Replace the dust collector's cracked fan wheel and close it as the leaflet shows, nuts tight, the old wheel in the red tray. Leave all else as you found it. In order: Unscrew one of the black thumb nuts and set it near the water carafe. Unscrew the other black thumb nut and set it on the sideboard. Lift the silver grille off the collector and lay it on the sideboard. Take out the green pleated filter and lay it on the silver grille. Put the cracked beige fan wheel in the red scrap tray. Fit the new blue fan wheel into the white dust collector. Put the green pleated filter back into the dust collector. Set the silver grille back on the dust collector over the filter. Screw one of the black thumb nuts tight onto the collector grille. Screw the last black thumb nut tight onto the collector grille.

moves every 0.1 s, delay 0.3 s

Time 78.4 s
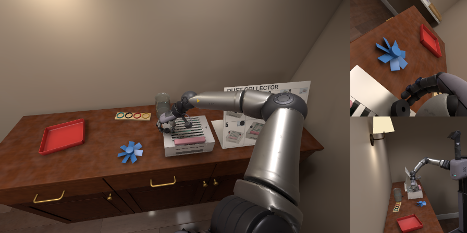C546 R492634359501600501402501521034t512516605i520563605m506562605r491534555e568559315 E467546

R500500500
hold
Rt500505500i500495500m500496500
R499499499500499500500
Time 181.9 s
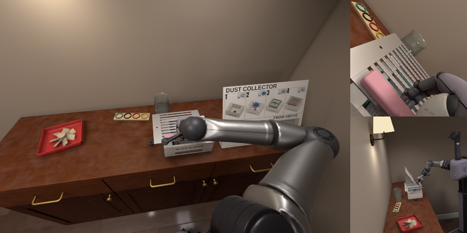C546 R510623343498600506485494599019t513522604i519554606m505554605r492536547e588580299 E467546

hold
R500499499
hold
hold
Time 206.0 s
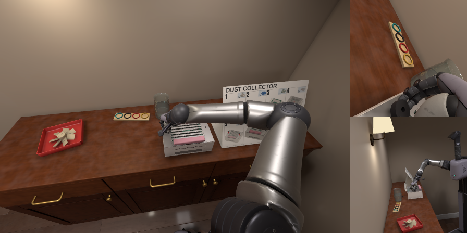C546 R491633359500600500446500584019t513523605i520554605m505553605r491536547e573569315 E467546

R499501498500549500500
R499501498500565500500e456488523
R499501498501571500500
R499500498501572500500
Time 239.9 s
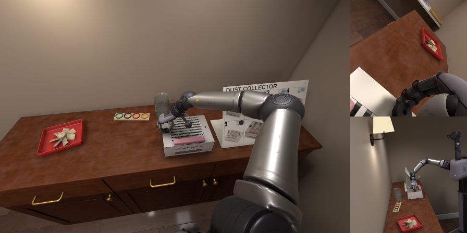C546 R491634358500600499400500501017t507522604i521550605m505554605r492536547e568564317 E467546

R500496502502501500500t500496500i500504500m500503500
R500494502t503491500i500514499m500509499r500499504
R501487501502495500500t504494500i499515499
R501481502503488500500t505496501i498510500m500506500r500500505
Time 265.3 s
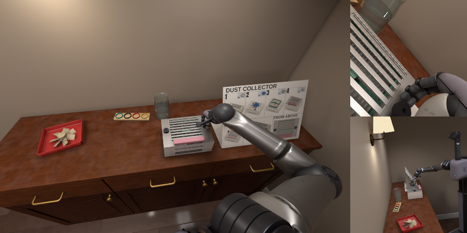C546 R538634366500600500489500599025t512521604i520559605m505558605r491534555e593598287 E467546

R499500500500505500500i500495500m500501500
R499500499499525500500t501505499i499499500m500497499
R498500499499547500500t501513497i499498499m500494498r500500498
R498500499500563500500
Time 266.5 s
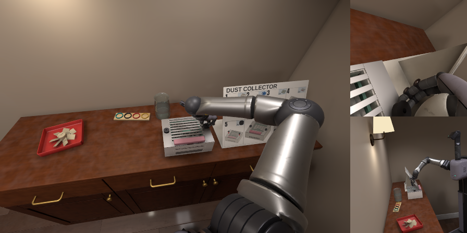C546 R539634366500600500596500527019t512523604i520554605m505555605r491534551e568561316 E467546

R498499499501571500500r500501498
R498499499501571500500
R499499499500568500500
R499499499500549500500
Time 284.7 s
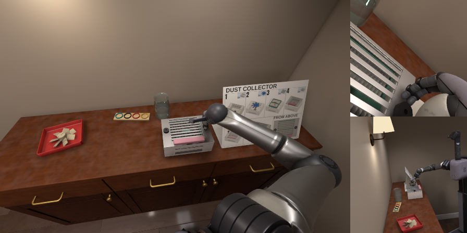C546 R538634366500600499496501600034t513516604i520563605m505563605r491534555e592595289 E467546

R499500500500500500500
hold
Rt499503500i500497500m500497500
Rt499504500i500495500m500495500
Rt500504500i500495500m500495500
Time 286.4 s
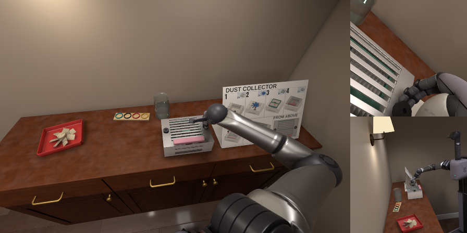C546 R538634366500600499522502598020t512523604i520554605m505556605r491534553e591592292 E467546

R499499499501573498500m500491497r500500498
R498499499500572499500m500492497r500501498
R498499499500571500500t502516496r500501498
R498499499500571500500
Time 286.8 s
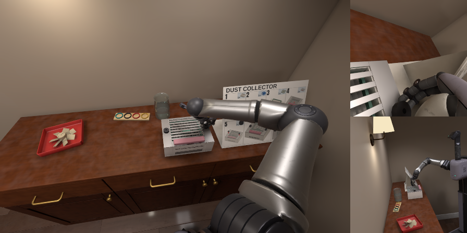C546 R539634366500600500588500547019t513522604i520553605m505554605r491534550e578567310 E467546

R498499500500571500500
R498499500500572500500r500501498
R498499500501571500500
R499499500501569500500
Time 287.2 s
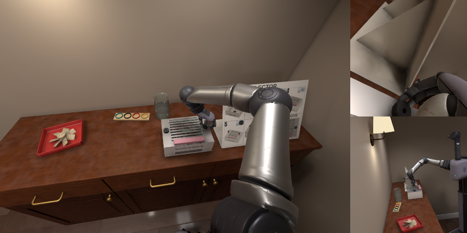C546 R539634365500600499593500463019t513523604i520554605m505555605r491535548e560561320 E467546

R499499500500549500500
R499499500500527500500
hold
hold
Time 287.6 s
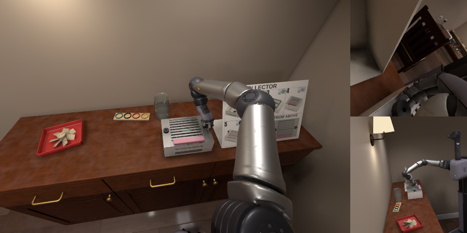C546 R538634365500600499528499404019t513524604i521555605m505555605r491536547e554567323 E467546

Rt500514496i498490497
Rt500511497i498492498m500493498
R499499500501498501500t500504499i499497499m500497499
R499499500501497501500t500499500i500501500m500501500
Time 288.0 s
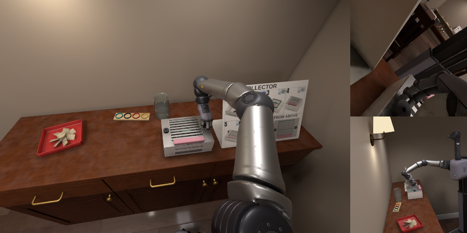C546 R538634366501600499520499402019t513524604i521555605m505555605r491536547e554567323 E467546

R499499500501494500500t500498500i500502500m500502500
R499499500500489500500t500497500i500503500m500503500
R499499500500471500500t500496500i500503500m500503500
R500500499500451500500t500495500i499506499m500505499r500499504
R500499499500437500500t499496500r500498505
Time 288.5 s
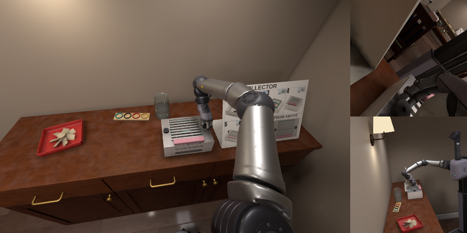C546 R538634366500600500526500403024t513521604i521558606m505558606r491536547e554567323 E467546

R500499498500432500500i499502500m500502500r500498506
R500498499500430500500r500499505
R500499499500430500500
R500499499500430500500r500500502e539500480
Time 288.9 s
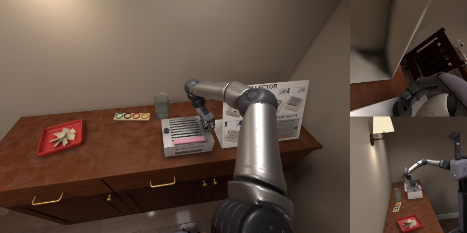C546 R538634366500600500573500431033t513517604i520563605m505563605r491534551e555564323 E467546

R499499498500431500500
R499499499500431500500
R499499499500430500500
R498500499500430501500
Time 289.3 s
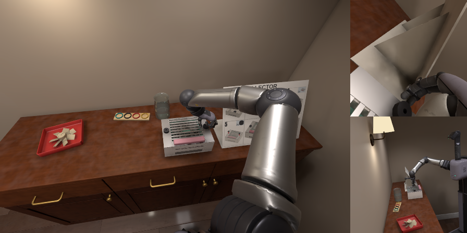C546 R539634366500600500598500520034t513516604i520562605m505563605r491534555e569562316 E467546

R497500498500430501500e548591443
R497500499501430500500
R501499500502433499500
R503499500502452499500
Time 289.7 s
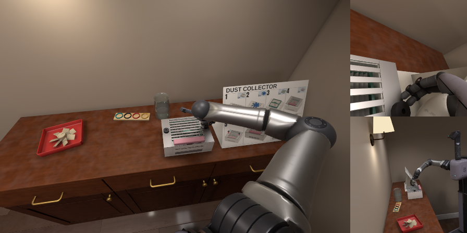C546 R538634366499600499559502581034t513516604i520562605m505563605r491534555e583573306 E467546

R502499500
R501499500501492499500
hold
R499500500
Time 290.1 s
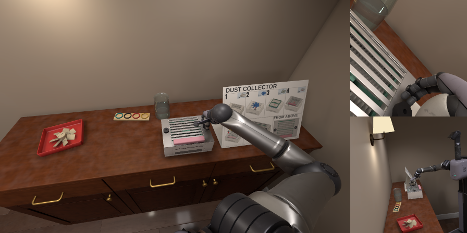C546 R538634366500600500490500599034t513516604i520562605m505563605r491534555e592597288 E467546

R499500500500500500500t500503500i500496500m500496500
Rt500505500i500495500m500495500
Ri500495500m500495500
R499499499499501500500t500504500i500495500m500494500
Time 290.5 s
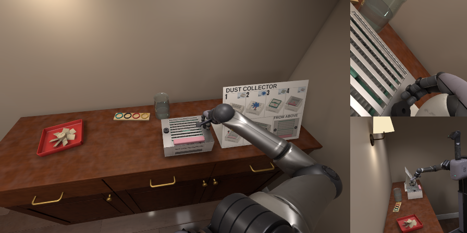C546 R538634366500600500488500599032t513517604i520562605m505562605r491534555e593597287 E467546

Rt500499500i500495500m500494500
R499499500500501500500i500495500m500494500
R499500500500501500500t500503500i500498500m500498499
Rt501510498i499496498m500496497r500500499
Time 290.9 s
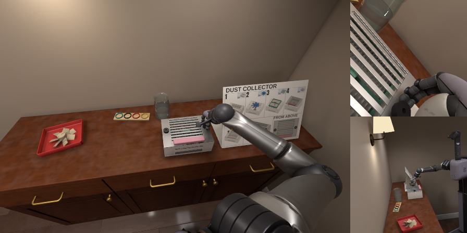C546 R538634366500600500489500599023t513520604i520556606m505556606r491534555e592597288 E467546

R499500498500504500500t501517496i499494497m500493496r500500497
R499500499500522500500t502517495i499492497m500492496
R498499499499545500500i499491498m500491497
R498499499499562500500m499491497r500500498
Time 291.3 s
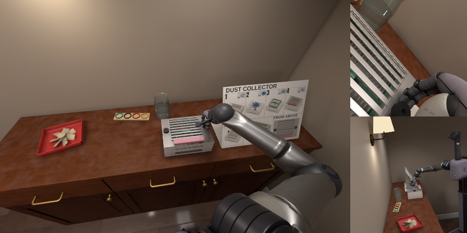C546 R538634366500600500491500600020t512521604i520554605m505554605r491534554e592597288 E467546

R499499500500568499500r500500498
R500499499501570498500r500500498
R500499499501571498500r500501498e442428550
R499499499501572498500
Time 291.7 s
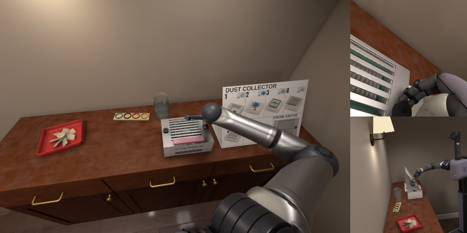C546 R538634366499600498541502591019t511523604i520554605m505555605r491534551e590588296 E467546

R498499500500572499500t503516496r500501498
R498499500500572500500
R498499500500572500500
R498499500501572500500m500492497r500501499
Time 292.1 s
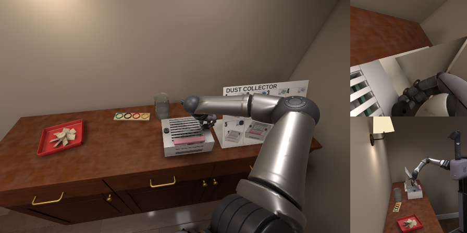C546 R539635366500600500596500529019t512522604i520554605m505553605r491535549e573563313 E467546

R498499500500572500500
R498499500500571500500
R498499500500570500500t506515496i498491497
R498499500500552500500
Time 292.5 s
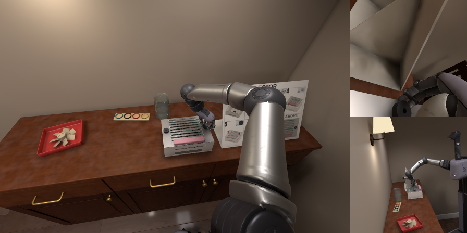C546 R539635366500600500577500437019t510523604i520554605m505554606r491536547e556563322 E467546

R498498500500529500500t509514496m500490496
hold
Rt512515496
R498499500501501501500
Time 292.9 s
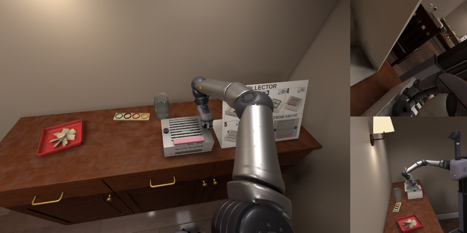C546 R538635366501600499525499403018t507524604i521553605m505555606r491536547e554567323 E467546

hold
Rt513515496
Rt511513496i498492497m499490496
Rt504506499i499497499m499496499
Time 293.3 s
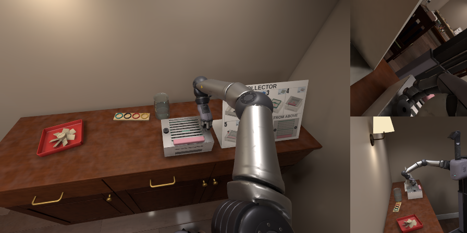C546 R538635365500600499521499402018t508523604i521554605m506555606r491536547e554567324 E467546

Rt499500500i500501500m500501500
R498498500501501500500t497498500i500502500m500502500
Rt497497500i500503500m500503500
R499496499t498496500i500503500m500503500
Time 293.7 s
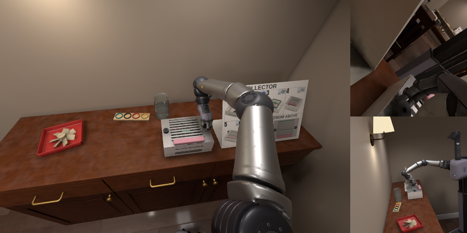C546 R538635366500600499520499402021t511522604i521554605m506556606r491536547e554567323 E467546

R500495499t501490500i499511500m500509499r500499503
R500492499500496501500t503488500i500516499m500512499r500498505
R500490499500491500500i499512499r500498506
R500483499500486500500t503495500i499504500m499505500r500499505
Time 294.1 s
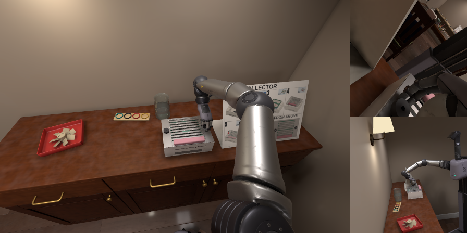C546 R538634366501600500520500402028t508519604i521559606m506560606r491536547e555567323 E467546

R499475499500483500500
R495466493505477500500e510474490
R489461484510471500500r500500501e518461481
R483465472516468499500e527458473
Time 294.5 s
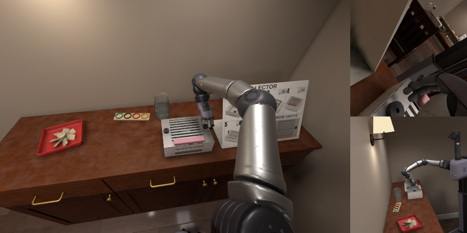C546 R538629366500600500533500406050t512508604i520571605m505571605r491534554e555564322 E467546

R479472464521468499500e532468471
R476479460523470497500e532480473
R474482460525470496500
R474483460525472493500
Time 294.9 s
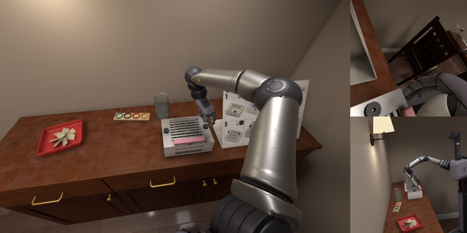C546 R534618360499599513561511421050t512508604i520571606m505571605r491534555e560554317 E467546

R475485462524473492500e509492489
R479487467521478492500e501492494
R483490474516483493500
R489493484510490495500
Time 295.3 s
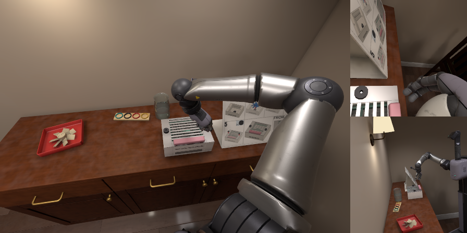C546 R525611346494589544587527458050t512508604i520571606m505571605r491534555e570547308 E467546

hold
R498499497501498499500
hold
hold
